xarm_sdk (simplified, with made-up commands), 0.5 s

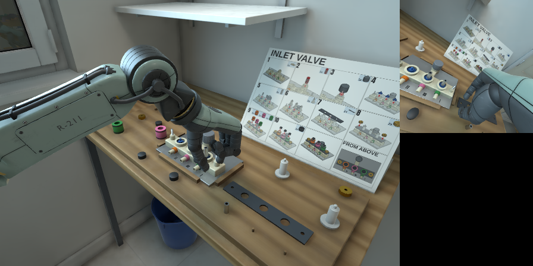R 258 -421 111, 0 -3 -100, 45 -89 3, 11, tips 19 35 149, 21 77 150, 8 53 89, -13 48 80. Base. Camera -176 -351 448, 85 -8 -52, -11 -99 -2
arm.set_servo_cartesian([258.2, -420.6, 111.0, 178.4, 0.6, 26.9])
arm.set_gripper_position(78)
arm.move_thumb(19.1, 35.4, 148.8)
arm.move_index(20.7, 77.1, 150.0)
arm.move_middle(8.2, 52.9, 89.1)
arm.move_ring(-13.3, 48.3, 79.6)
base.move(0.0, 0.0, 0.0)

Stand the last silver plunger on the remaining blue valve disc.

arm.set_servo_cartesian([191.1, -440.6, 79.6, 179.8, 0.3, 27.0])
arm.set_gripper_position(76)
arm.move_thumb(19.3, 35.3, 148.8)
arm.move_index(20.5, 76.7, 149.9)
arm.move_middle(7.4, 52.9, 88.4)
arm.move_ring(-13.3, 48.1, 79.1)
